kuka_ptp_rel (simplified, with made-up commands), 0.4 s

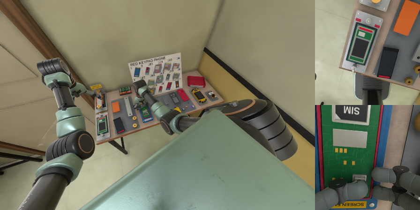R joints 29 -2 65 5 -92 -83, 571 -198 23, 2 11 -99, 11 99 11, 4, tips 0 -8 122, 12 13 130, -12 13 131. L joints 52 -18 62 -12 -115 99, 623 89 246, 0 0 -100, 0 -100 0, 126, tips 0 75 145, 12 -74 147, -12 -74 147. Torso joints 823. Base. Head -35 55. Camera 108 -41 736, 47 -32 -82, -57 -82 0

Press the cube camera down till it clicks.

R: PTP_REL {A1 -0.61, A2 -0.05, A3 4.88, A4 -0.04, A5 -4.14, A6 0.37}
R: GRIP(14.4)
R: SET_thumb({thumb_x 0.0, thumb_y -4.6, thumb_z 4.5})
L: PTP_REL {A1 -0.43, A2 -0.20, A3 1.05, A4 -0.33, A5 -0.50, A6 -0.18}
